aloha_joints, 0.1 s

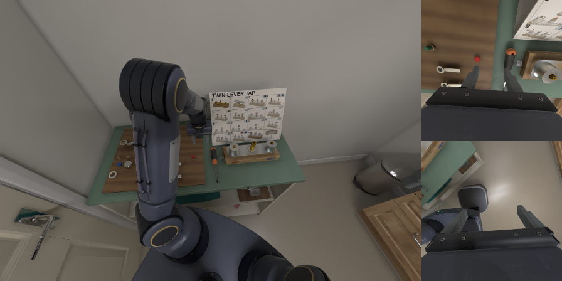R joints 28 -6 23 82 -18 101 -9, 331 -350 1287, 0 0 -100, 0 -100 0, 110. L joints -31 31 -48 107 4 46 15, 435 274 995, 2 0 -100, 50 -87 1, 54. Torso joints 577. Base. Head 25 52. Camera 40 32 1584, 56 27 -78, 43 -90 0
[-0.540, 0.535, -0.839, 1.866, 0.072, 0.804, 0.264, 0.49, 0.495, -0.108, 0.400, 1.428, -0.310, 1.769, -0.163, 1.00, 0.577, 0.000, 0.000, 0.000, 0.442, 0.901]

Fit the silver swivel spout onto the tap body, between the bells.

[-0.476, 0.494, -0.922, 1.891, 0.080, 0.787, 0.327, 0.49, 0.494, -0.108, 0.400, 1.429, -0.311, 1.769, -0.163, 1.00, 0.577, 0.000, 0.000, 0.000, 0.442, 0.901]
